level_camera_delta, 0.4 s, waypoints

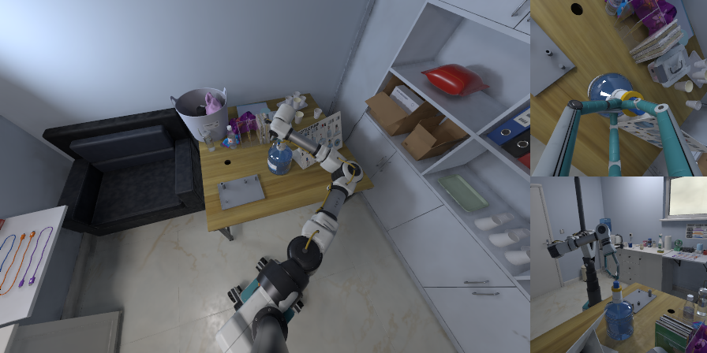R 71 779 763, -5 91 41, 78 -22 58, 1, tips 0 1 197, -1 9 198, -8 -6 197. Base. Head -43 57. Camera 1126, 0 85 53, 100 0 0

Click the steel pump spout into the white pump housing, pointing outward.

R499501499503490500506t500507498i491484493m516502496 B500500500
